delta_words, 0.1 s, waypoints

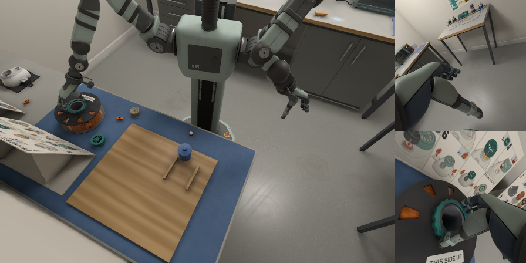R -532 726 649, 1 100 1, -81 1 -58, 78, tips 13 -8 104, 18 84 105, 3 82 105, -10 77 102. L 373 590 505, 11 96 -28, -93 0 -36, 81, tips 13 10 103, 18 -89 104, 3 -89 105, -11 -90 102. Base. Camera 1631, 2 82 57, 100 -2 0

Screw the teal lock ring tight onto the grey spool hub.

R right 1 down 2 away 1 cw 35 close 14t502529503i499484502m500490500r500498500 L right 0 tipaway 0 B500500500
